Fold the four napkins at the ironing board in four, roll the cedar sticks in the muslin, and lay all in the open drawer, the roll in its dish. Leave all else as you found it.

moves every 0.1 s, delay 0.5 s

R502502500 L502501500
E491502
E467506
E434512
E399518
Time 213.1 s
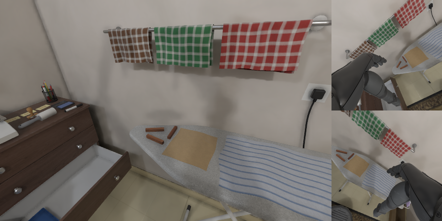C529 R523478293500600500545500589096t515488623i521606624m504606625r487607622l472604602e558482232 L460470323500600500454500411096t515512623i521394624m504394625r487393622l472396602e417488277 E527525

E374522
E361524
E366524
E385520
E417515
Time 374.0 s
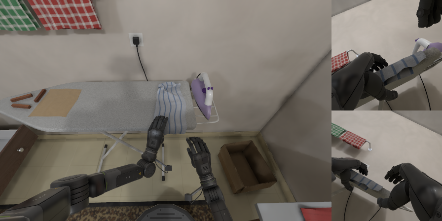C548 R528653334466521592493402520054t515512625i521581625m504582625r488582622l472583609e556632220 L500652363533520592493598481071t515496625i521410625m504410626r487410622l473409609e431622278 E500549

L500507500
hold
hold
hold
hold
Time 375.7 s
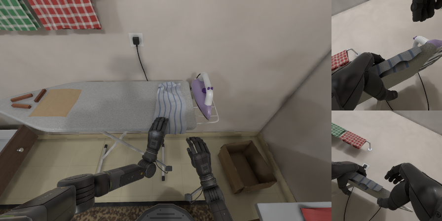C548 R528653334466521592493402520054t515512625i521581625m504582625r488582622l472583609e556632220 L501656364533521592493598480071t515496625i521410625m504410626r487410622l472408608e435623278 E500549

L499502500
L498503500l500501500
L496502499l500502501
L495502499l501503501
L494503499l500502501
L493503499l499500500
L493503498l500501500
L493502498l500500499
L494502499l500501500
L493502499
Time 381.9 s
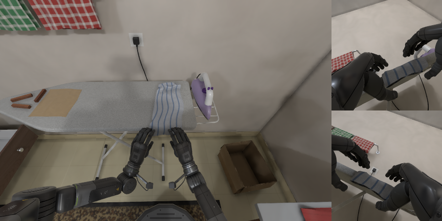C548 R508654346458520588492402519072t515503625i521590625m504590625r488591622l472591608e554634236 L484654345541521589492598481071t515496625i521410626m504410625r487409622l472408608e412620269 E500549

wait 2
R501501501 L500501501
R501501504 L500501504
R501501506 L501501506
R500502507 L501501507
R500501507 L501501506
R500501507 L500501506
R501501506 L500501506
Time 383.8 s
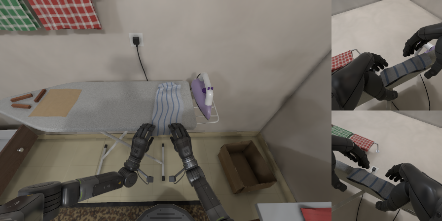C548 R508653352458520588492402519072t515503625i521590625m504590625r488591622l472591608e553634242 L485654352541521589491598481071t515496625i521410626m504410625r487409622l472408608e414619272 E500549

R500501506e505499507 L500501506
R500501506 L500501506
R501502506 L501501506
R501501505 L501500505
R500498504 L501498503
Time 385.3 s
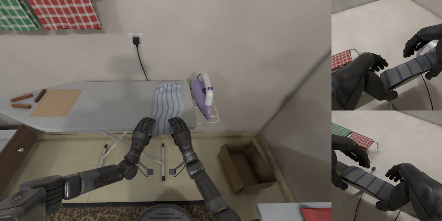C548 R509651358458521588491402519072t515503625i521590625m504590625r488591622l472591608e556633248 L485650358541521589491598481071t515496625i521410626m504410625r487409622l472408608e415618275 E500549

R501499494 L500499494
R501499494 L500499493
R501499494 L500499494
R500499494 L501499495
R500498495 L501498495
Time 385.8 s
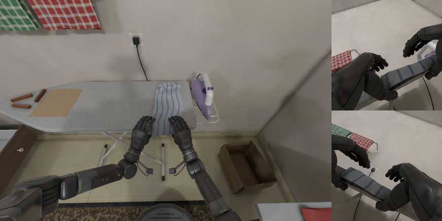C548 R508648358458521588491402519072t515503625i521590625m504590625r488591622l472591608e557634246 L485647358541521589491598481071t515496625i521410626m504410625r487409622l472408608e412617275 E500549

R500497496 L501497495
R501496496 L501496496
R501497497 L500496497
R501496498 L500496498
R500496498 L501496498
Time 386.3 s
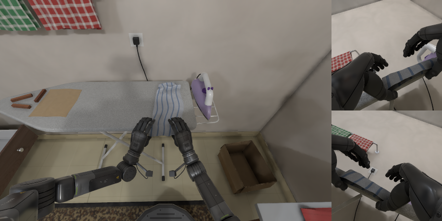C548 R508647355458521588491402519072t515503625i521590625m504590625r488591622l472591608e557634243 L485646355541521589491598481072t515496625i521410626m504410625r487409622l472408608e410616273 E500549

R500496498 L501496499
R501497499 L501497499
L500499500
hold
hold
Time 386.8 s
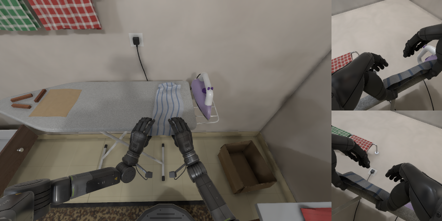C548 R509644353458521588491402519072t515503625i521590625m504590625r488591622l472591608e558634240 L484644353541521589491598481072t515496625i521410626m504410625r487409622l472408608e408616272 E500549

hold
hold
hold
L501501499
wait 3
Rt500504500i500495500m500495500r500495500l500491501 Lt500496500i500504500m500505500r500505500l500507501
hold
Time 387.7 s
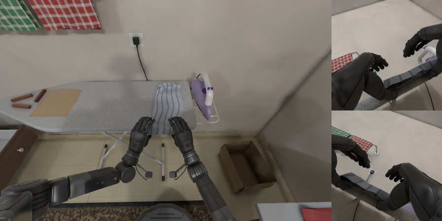C548 R509643353458521588491402519072t515503625i521590625m504590625r488591622l472591608e558634239 L485642353541521589491598481072t515496625i521410626m504410625r487409622l472408608e407615272 E500549

R500502500t500504500i500495500m500495500r500495500l500492501 Lt500496500m500505500l500507501
Rt500504500i500495500m500495500r500495500l500494500 Lt500496500i500504500m500505500r500505500l500505500
Rt500504500i500495500m500495500r500495500l500494500 Lt500496500i500504500m500505500r500505500l500505500
Rt500504500i500495500m500495500r500495500l500495500 Lt500496500i500504500m500505500r500505500
Rt500504500i500495500m500495500r500495500l500494500 Lt500496500i500504500m500505500r500505500l500504500
Rt500504500i500495500m500495500r500495500l500494500 Lt500496500i500505500m500505500r500505500l500504500
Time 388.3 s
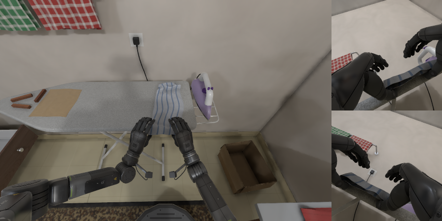C548 R509643353458521588491402519066t515506625i521587625m504587625r488587622l472584609e558634239 L485642352541521589491598481066t515494625i521413626m504414625r487413622l472414609e407615272 E500549

Rt500504500i500495500m500495500r500495500l501494500 Lt500496500i500505500m500505500r500505500l500504500
Rt500505500i500495500m500495500r500495500l501494500 Lt500496500i500505500m500505500r500505500l500504500
Rt500505500i500495500m500495500r500495500l500495500 Lt500496500i500506500m500505500r500505500l500504500
Rt500505500i500495500m500495500r500495500l500495500 Lt500495500i500506500m500505500r500505500l500505500
Rt500505500i500495500m500495500r500495500l500495500 Lt500495500i500506500m500505500r500505500l500505500
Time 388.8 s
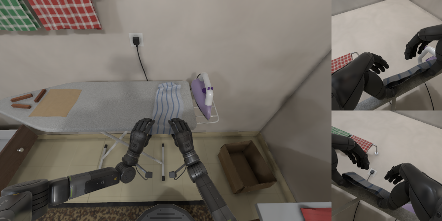C548 R508643353458521588491402519054t515511625i521580625m504580626r488580622l472576609e558634239 L485642352541521589491598481054t515489625i521418626m504421625r487420622l473420609e407615272 E500549

Rt500505500i500495500m500494500r500495500l500495500 Lt500495500i500506500m500505500r500505500l500505500
Rt500505500i500495500m500494500r500495500l500495500 Lt500495500i500506500m500505500r500506500l500505500
Rt500505500i500495500m500494500r500495500l500495500 Lt500495500i500506500m500505500r500506500l500505500
Rt500506500i501495500m500494500r500495500l500495500 Lt500495500i500506500m500505500r500506500l500505500
Rt499506500i501495500m500494500r500495500l500495500 Lt500494500i500506500m500505500r500506500l500505500
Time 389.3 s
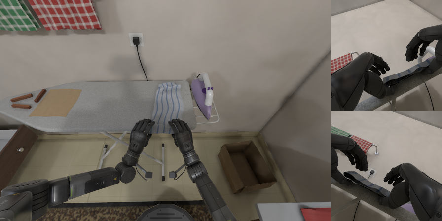C548 R508643353458521588491402519039t515518625i521572625m504572626r488572622l472567609e558634239 L485642352541521589491598481040t515483625i521427626m504428625r487428622l473427609e407615272 E500549

Rt499506500i500495500m500494500r500495500l500495500 Lt499494500i500506500m500505500r500506500l500505500
Rt500506500i500495500m500494500r500495500l500495500 Lt499494500i500506500m500505500r500506500l500505500
Rt500506500i500495500m500494500r500495500l500495500 Lt499494500i500507500m500505500r500506500l500505500
Rt500506500i500495500m500494500r500495500l500495500 Lt500494499i500507499m500505500r500506500l500505500
Rt500506500i500494500m500494500r500495500l501496500 Lt500494499i500507499m500505500r500506500l500505500
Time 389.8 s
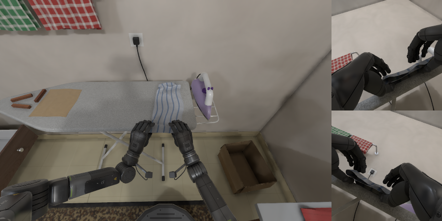C548 R508643353458521588491402519024t516525625i521564625m504563626r488565622l472559609e558634239 L485642352541521589491598481025t516475625i521436626m504436625r487436622l473435609e407615272 E500549

Rt500506500i500494500m500494500r500495500 Lt500494500i500506499m500505500r500506500l500506500
Rt500506499i500494499m500494499r500495500 Lm500505500r500506499l500506500
Rt500506500i500494499r500495500 Lt500496500i500504499m500505500l500506500
Rt500507499i500494498r500495500 Lt500493500m500505500
Rt500510497i499495498m500496498r500496500 Lt500492500m500505500r500501500
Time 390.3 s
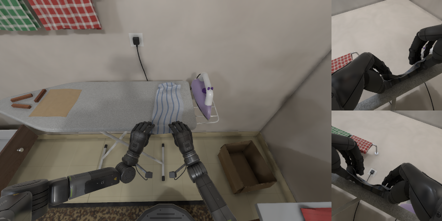C548 R508643353458521588491402519007t515534625i521557626m504554626r488557622l472552609e558634239 L485642352541521589491598481008t515467625i521446626m504444625r487445622l473442609e407615272 E500549

Rt502526489i498486494m501492496 Lt501490497i499504499m500503498
Rt505539479i497479490m501488493 Lt503474489i498514494m500508495
Rt505542476i497476488m502487493 Lt505460479i497522490m501513493
Rt505541476 Lt506457475i496524487m501513493
L500502500i495524488
